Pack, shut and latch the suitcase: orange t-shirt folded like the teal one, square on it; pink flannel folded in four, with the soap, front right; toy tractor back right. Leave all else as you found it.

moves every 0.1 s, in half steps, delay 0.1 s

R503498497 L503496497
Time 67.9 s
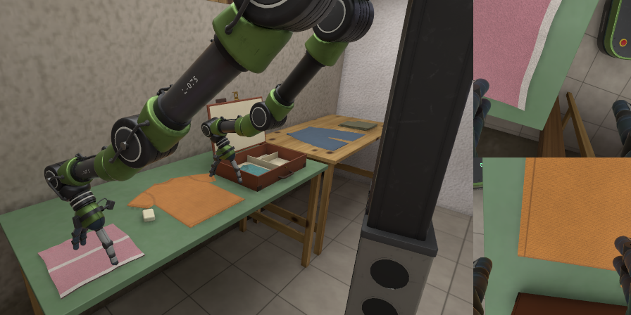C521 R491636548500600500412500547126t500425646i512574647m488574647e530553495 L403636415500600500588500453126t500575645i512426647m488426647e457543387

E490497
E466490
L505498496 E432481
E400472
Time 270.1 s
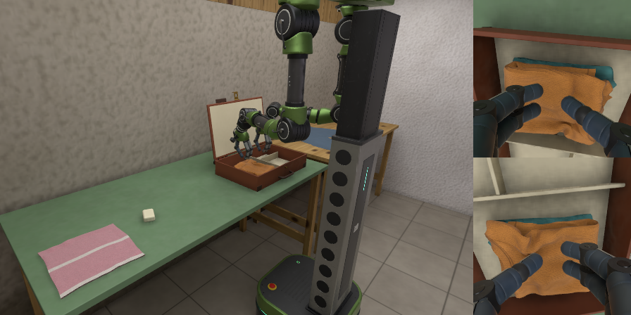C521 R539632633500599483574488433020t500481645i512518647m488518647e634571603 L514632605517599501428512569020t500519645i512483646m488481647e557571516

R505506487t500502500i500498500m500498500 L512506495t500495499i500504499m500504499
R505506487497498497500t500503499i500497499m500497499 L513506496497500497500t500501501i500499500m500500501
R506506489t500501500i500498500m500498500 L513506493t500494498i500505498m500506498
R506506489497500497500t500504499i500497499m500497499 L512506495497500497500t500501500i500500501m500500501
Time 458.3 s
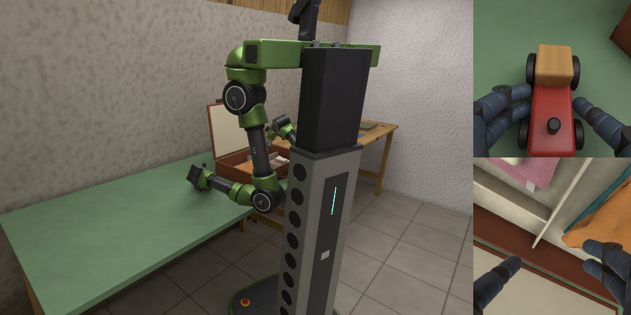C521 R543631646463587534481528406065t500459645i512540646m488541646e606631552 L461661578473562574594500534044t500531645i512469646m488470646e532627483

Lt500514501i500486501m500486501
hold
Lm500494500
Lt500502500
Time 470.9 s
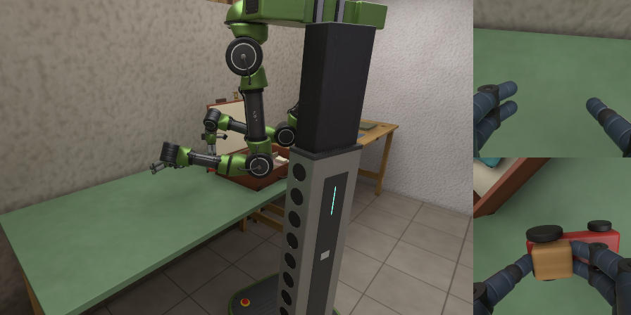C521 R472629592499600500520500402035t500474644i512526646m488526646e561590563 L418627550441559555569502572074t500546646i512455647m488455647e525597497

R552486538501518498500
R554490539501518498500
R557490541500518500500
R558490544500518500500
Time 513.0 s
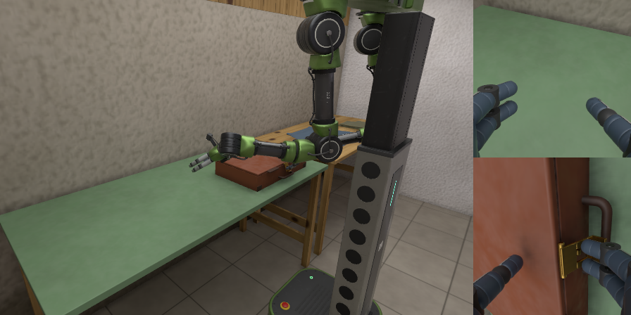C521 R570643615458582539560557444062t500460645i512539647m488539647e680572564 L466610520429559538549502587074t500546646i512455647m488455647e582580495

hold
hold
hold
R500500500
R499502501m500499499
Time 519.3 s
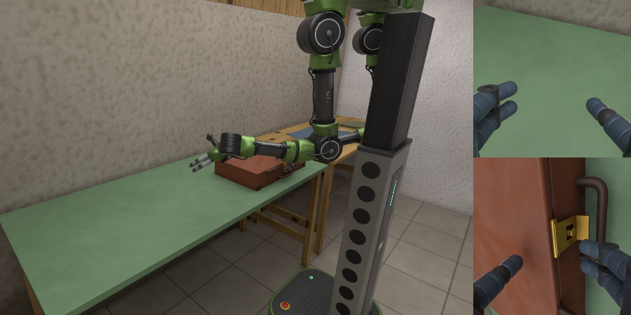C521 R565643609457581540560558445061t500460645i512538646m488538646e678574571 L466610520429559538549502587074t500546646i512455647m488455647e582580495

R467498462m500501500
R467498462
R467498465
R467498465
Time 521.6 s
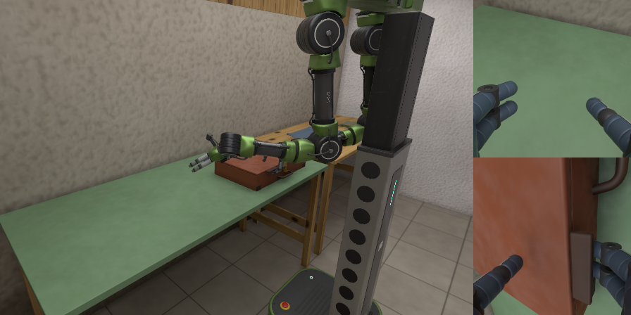C521 R546641595457581539560558445063t500460645i512540647m488540647e662579577 L465610520429559538549502587074t500546646i512455647m488455647e582580495

hold
R501492499
Rm500498500
R501494499i500498500
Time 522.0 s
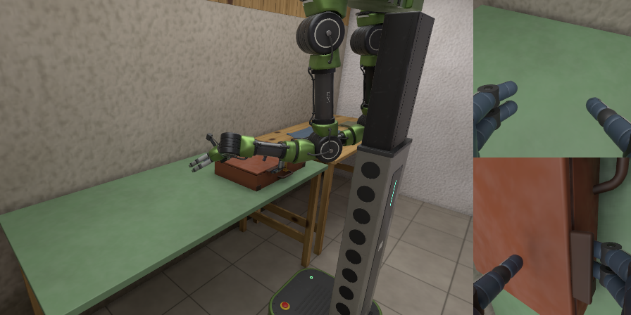C521 R546640595457581540560558445063t500460645i512540647m488540647e662579577 L465610520429559538549502587074t500546646i512455647m488455647e582580495

R503494500
R503492500
Rm500498500
R501500499
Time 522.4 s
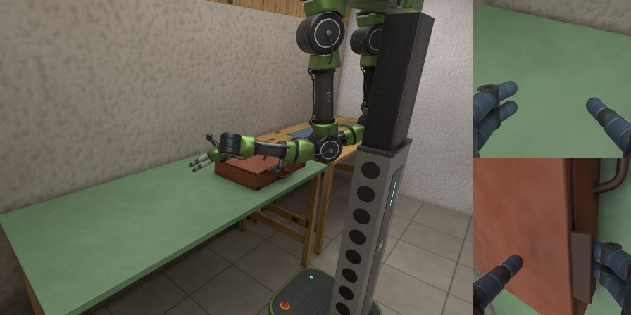C521 R546639595457581539560558445063t500460645i512540647m488540647e662579577 L465610520429559538549502587074t500546646i512455647m488455647e582580495

R501500499
Ri500497499
Rm500497499
hold
Ri500497500m500497500
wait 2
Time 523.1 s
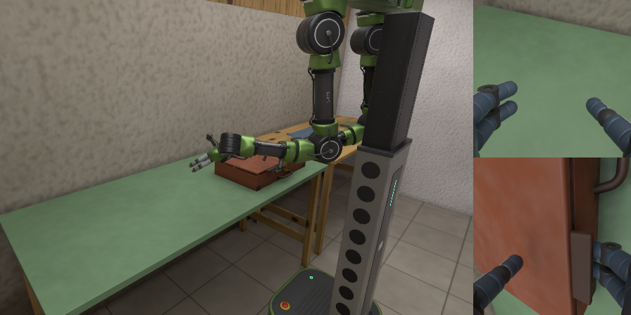C521 R546640595457581540560558445062t500460645i512539647m488539647e662579577 L465610520429559538549502587074t500546646i512455647m488455647e582580495

R501500499
R501502499499500499500
R501504499
R501506501
R501506501
R500506500
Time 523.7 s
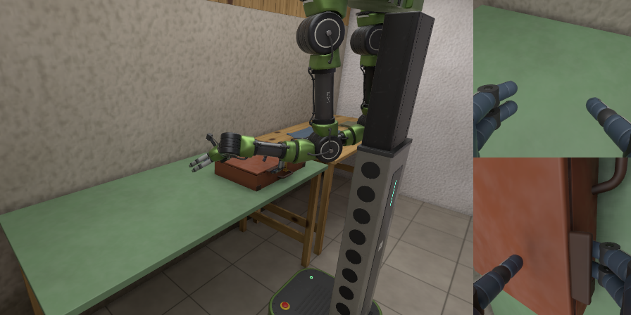C521 R546641595458582539560558444061t500460645i512538647m488538647e662579577 L465610520429559538549502587074t500546646i512455647m488455647e582580495

R501504499499500499500i500499500
hold
R501502499m500499499
R507502496
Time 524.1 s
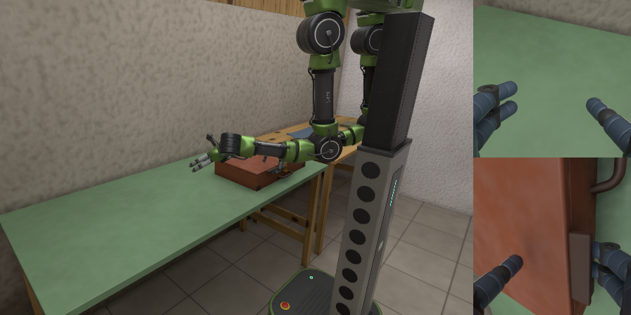C521 R546641595458582539560557444061t500460645i512538647m488538647e661579577 L465610520429559538549502587074t500546646i512455647m488455647e582580495

R513500491
R525500482i500501500m500501500
R531498477m500502501
R532498479i500502500
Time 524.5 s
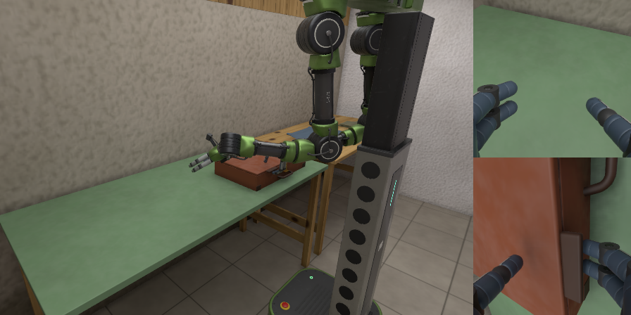C521 R549641593458582539560557444061t500460645i512538647m488538646e664579579 L465610520429559538549502587074t500546646i512455647m488455647e582580495

R529494487t500498500i500503500m500503500
R524482497m500502500
R520466504t500497500i500503500m500503500
R517454509
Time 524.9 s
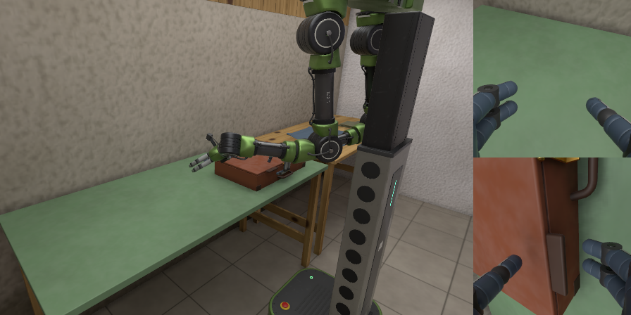C521 R554639591458582539560557444066t500458645i512541647m488541647e668577581 L465610520429559538549502587074t500546646i512455647m488455647e582580495

R517446512t500497500i500503500m500503500
R516446515
R516450518t500497500i500503500m500503500
R516454520
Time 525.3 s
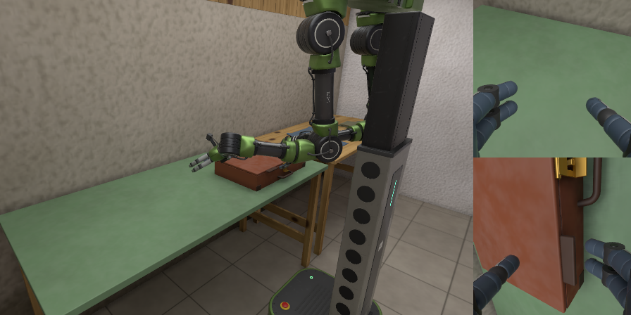C521 R556630594458582538560557444071t500455645i512543647m488543647e673576581 L466610520429559538549502587074t500546646i512455647m488455647e582580495

R516456520t500497500i500503500m500503500
R516458520
R516458523t500497500i500503500m500503500
R516458526t500498500
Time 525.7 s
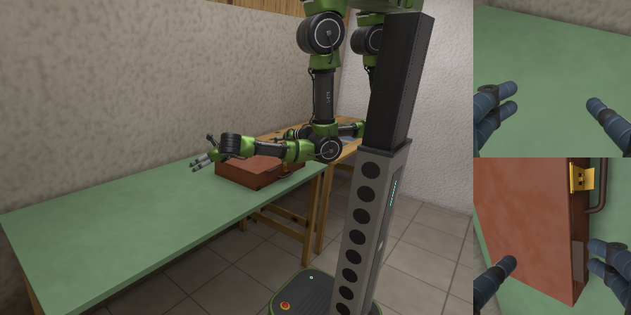C521 R559622598458582538560557444077t500452646i512546647m488546647e677574579 L466610520429559538549502587074t500546646i512455647m488455647e582580495

R516460526t500498500i500502500m500503500
R516464526m500502500
R513468523i500502500
R509476519t500499500
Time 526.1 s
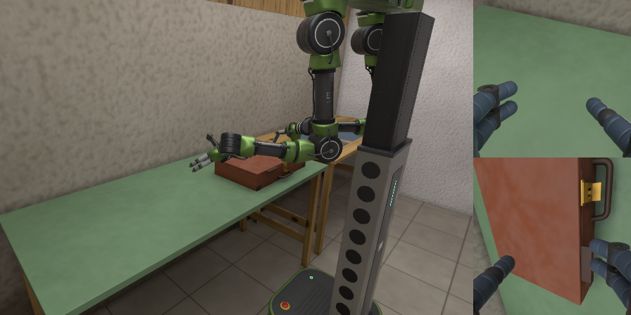C521 R561616602458582538560557444080t500451646i512548647m488548647e681572576 L466610520429559538549502587074t500546646i512455647m488455647e582580495

R507484513i500501500
hold
hold
hold
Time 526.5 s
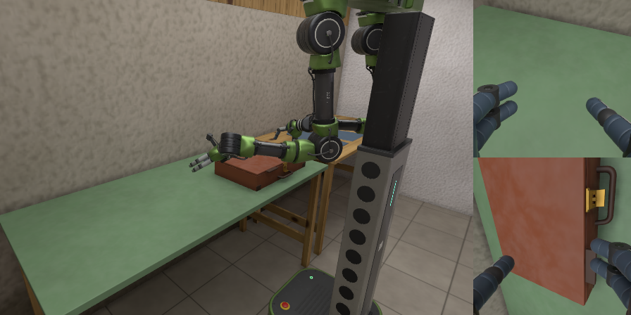C521 R562614604458582539560557444081t500450646i512549647m488548647e682572575 L466610520429559538549502587074t500546646i512455647m488455647e582580495

hold
hold
hold
hold
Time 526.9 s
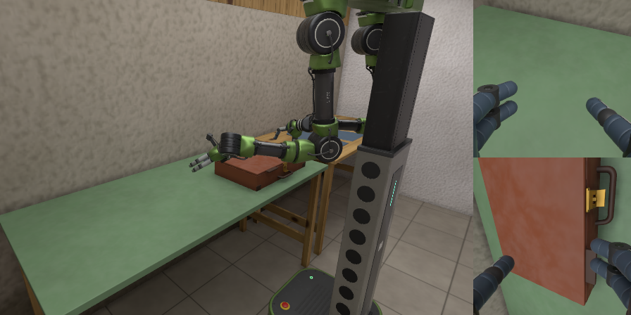C521 R562614604458582539560557444081t500450646i512549647m488548647e682572575 L466610520429559538549502587074t500546646i512455647m488455647e582580495

hold
hold
hold
hold
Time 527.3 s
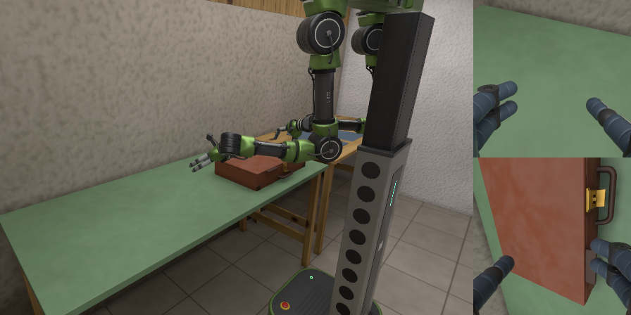C521 R562614604458582539560557444081t500450646i512549647m488548647e682572575 L466610520429559538549502587074t500546646i512455647m488455647e582580495

done
